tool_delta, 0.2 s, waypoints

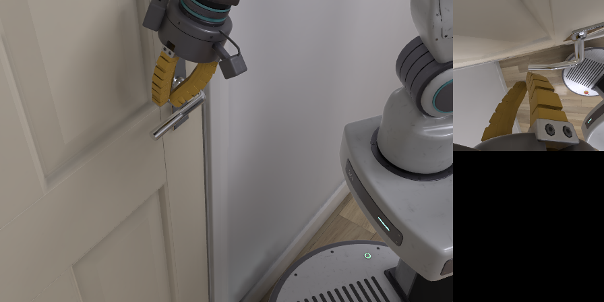R -86 560 669, -38 92 -7, 55 28 79, 1. Camera 1646, 0 71 71, 100 0 0

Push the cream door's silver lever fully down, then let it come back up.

R502502503500501501501
